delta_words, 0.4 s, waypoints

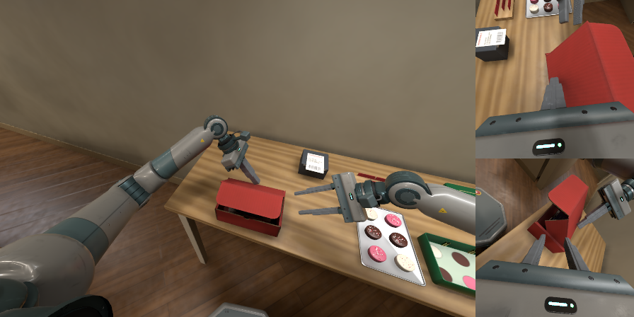R 208 509 316, -70 66 27, -15 -51 85, 49. L 69 536 431, 55 81 -20, -31 -3 -95, 0. Base. Camera 666, 0 70 72, 100 0 0

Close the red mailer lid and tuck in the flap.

R left 6 up 4 away 27 tipaway 6 ccw 3 tipright 4 L right 1 down 3 tipaway 0 B500500500
